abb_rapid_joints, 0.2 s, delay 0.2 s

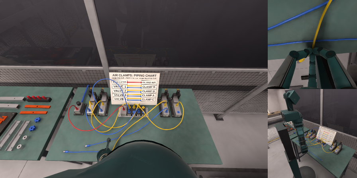R joints -80 -28 116 -20 -48 -161, 165 195 26, 15 0 -99, -39 -92 -6, 3, tips 0 -9 153, 8 5 152, -9 5 152. Torso joints 829. Base. Head 13 51. Camera 104 17 868, 61 14 -78, 22 -97 0
MoveAbsJ [-80.2,-27.8,115.7,-20.4,-48.0,-161.4], vmax, fine, tool0;
g_MoveTo 2.7;
Set_thumb [0.0,-8.6,153.2];
Set_index [8.1,4.7,152.5];
Set_middle [-9.5,5.5,152.1];
Set_torso [828.6];
Set_base [0.0,0.0,0.0];
Set_head [12.9,50.9];

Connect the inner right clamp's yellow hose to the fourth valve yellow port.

MoveAbsJ [-77.1,-23.7,116.6,-23.4,-55.0,-156.5], vmax, fine, tool0;
g_MoveTo 0.0;
Set_thumb [0.0,0.4,149.1];
Set_index [-0.9,-0.3,147.5];
Set_middle [-0.5,0.5,147.7];
Set_head [13.0,50.9];
